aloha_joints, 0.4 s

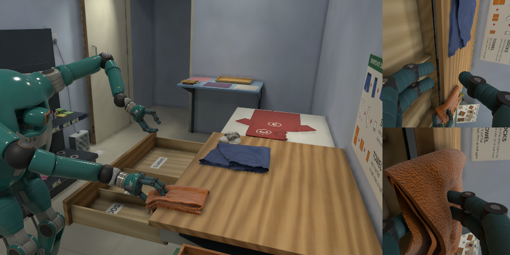R joints 79 28 -84 59 -18 -50 114, 771 -98 869, 98 0 -18, 18 0 98, 18, tips 0 -28 146, 12 7 145, -12 7 145. L joints 106 93 -118 124 -7 -36 -65, 571 320 976, 89 -15 -43, 42 -7 90, 32, tips 0 25 145, 12 -24 147, -12 -24 147. Torso joints 458. Base. Camera 1145 -1021 1476, -27 91 -33, 96 29 3
[1.857, 1.615, -2.062, 2.158, -0.127, -0.620, -1.131, 0.25, 0.000, 0.025, 0.145, 0.012, -0.024, 0.147, -0.012, -0.024, 0.147, 1.383, 0.491, -1.469, 1.034, -0.319, -0.864, 1.987, 0.14, 0.000, -0.028, 0.146, 0.012, 0.007, 0.145, -0.012, 0.007, 0.145, 0.458, 0.000, 0.000, 0.000]

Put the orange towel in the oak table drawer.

[1.853, 1.609, -2.062, 2.151, -0.129, -0.618, -1.127, 0.25, 0.000, 0.025, 0.145, 0.012, -0.024, 0.146, -0.012, -0.024, 0.147, 1.428, 0.547, -1.476, 1.135, -0.191, -0.890, 1.907, 0.00, 0.000, 0.000, 0.134, 0.012, -0.010, 0.137, -0.012, -0.009, 0.138, 0.458, 0.000, 0.000, 0.000]
